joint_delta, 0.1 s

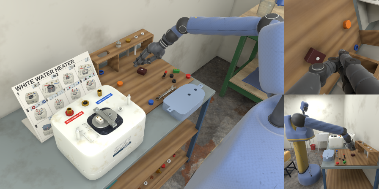R joints 90 60 -106 87 -37 16 70, 916 -404 91, 38 50 -78, 48 61 63, 0, tips 0 20 174, 15 27 191, -15 26 192. Torso joints 705. Base. Camera -12 527 1113, 50 -52 -70, -67 -74 7

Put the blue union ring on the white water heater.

R474503525546534436553500t500524479i500494499m500491499 B500500500
